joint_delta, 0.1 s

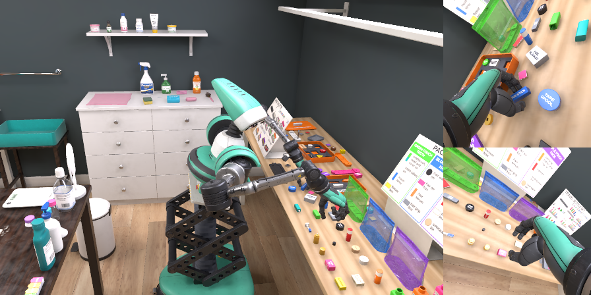R joints 90 122 -55 118 103 -68 9, 386 -503 202, 0 1 -100, 99 -14 -1, 35, tips 15 21 124, 24 72 126, 6 72 126, -10 40 66, -21 40 59. L joints 117 43 -109 121 64 -47 46, 493 16 15, 1 0 -100, -73 68 -1, 28, tips 15 -26 124, 24 -69 125, 6 -69 125, -10 -41 66, -22 -39 60. Torso joints 130. Base. Camera -160 -1494 953, 13 90 -42, 99 -13 2

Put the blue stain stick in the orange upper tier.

R500499501499500499500499t500500500r500500500l499500500 L498501499500497501501502t500501500i500500500m500500500r500500500l501500500 B500500500
